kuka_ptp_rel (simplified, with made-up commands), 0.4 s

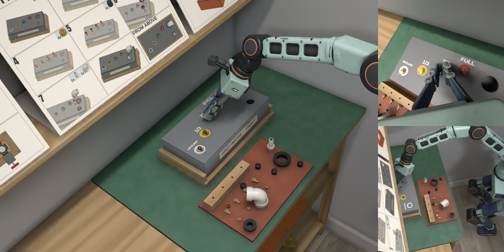R joints -1 43 17 68 14 48 -54, 706 244 921, 28 45 -85, 85 -53 0, 11. Torso joints 229. Base. Camera -160 704 1871, 64 -28 -71, -49 -87 -10

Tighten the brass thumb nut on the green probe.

PTP_REL {A1 -19.40, A2 -6.63, A3 -20.58, A4 10.14, A5 -5.77, A6 -13.51, A7 41.63}
GRIP(0.1)
